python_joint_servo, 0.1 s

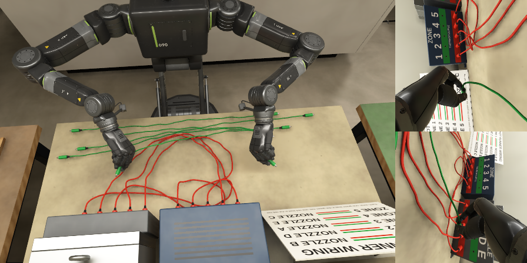R joints 94 54 -92 113 48 -51 -1, 572 -200 90, 57 -33 -75, 50 87 -1, 0, tips 12 36 124, 16 57 126, 7 45 62, -10 43 56, -22 42 51. L joints 79 61 -73 111 38 -61 0, 585 314 96, 48 53 -70, -74 68 1, 0, tips 15 -37 124, 16 -60 126, 7 -45 62, -10 -42 56, -22 -41 51. Torso joints 245. Base. Camera 881 63 887, -47 1 -88, 6 100 -2
right.servo_j([1.642, 0.950, -1.601, 1.966, 0.830, -0.883, -0.010])
right.gripper.move(0.000)
right.move_thumb(0.012, 0.036, 0.124)
right.move_index(0.016, 0.057, 0.126)
right.move_middle(0.007, 0.045, 0.062)
right.move_ring(-0.010, 0.043, 0.056)
right.move_little(-0.022, 0.042, 0.051)
left.servo_j([1.377, 1.064, -1.276, 1.929, 0.669, -1.064, -0.002])
left.gripper.move(0.000)
left.move_thumb(0.015, -0.037, 0.124)
left.move_index(0.016, -0.060, 0.126)
left.move_middle(0.007, -0.045, 0.062)
left.move_ring(-0.010, -0.042, 0.056)
left.move_little(-0.022, -0.041, 0.051)
torso.move(0.245)
base.move(0.000, 0.000, 0.000)

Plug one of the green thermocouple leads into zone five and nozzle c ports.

right.servo_j([1.671, 0.956, -1.606, 1.883, 0.979, -0.781, -0.191])
right.move_thumb(0.018, 0.048, 0.120)
right.move_index(0.019, 0.043, 0.121)
right.move_ring(-0.010, 0.043, 0.055)
left.servo_j([1.393, 0.966, -1.270, 1.914, 0.701, -1.045, -0.065])
left.move_thumb(0.017, -0.049, 0.121)
left.move_index(0.018, -0.046, 0.121)
left.move_ring(-0.011, -0.042, 0.056)
left.move_little(-0.021, -0.040, 0.052)
